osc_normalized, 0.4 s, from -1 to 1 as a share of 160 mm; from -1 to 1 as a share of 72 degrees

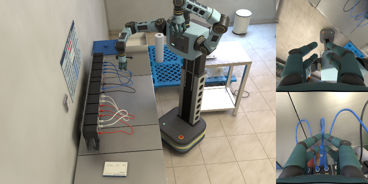R 455 -294 1060, -2 -1 -100, 75 66 -2, 3, tips 19 -7 132, 19 12 132, -19 13 130, -19 -12 130. L 317 156 1500, 0 0 -100, 0 -100 0, 22, tips 19 19 131, 19 -19 131, -19 -19 131, -19 19 132. Base. Camera 1432 1140 2325, -46 -59 -67, -76 65 -6

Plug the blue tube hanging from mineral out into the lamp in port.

[0.582, 0.065, -0.159, 0.000, 0.002, 0.155, 1.00, 0.000, 0.000, 0.000, 0.000, 0.000, 0.000, 0.000, 0.000, 0.000, 0.000, 0.000, 0.000, -0.001, 0.005, 0.000, 0.000, 0.000, 0.000, 0.61, 0.000, 0.000, 0.000, 0.000, 0.000, 0.000, 0.000, 0.000, 0.000, 0.000, 0.000, 0.000, 0.000, 0.000, 0.000]
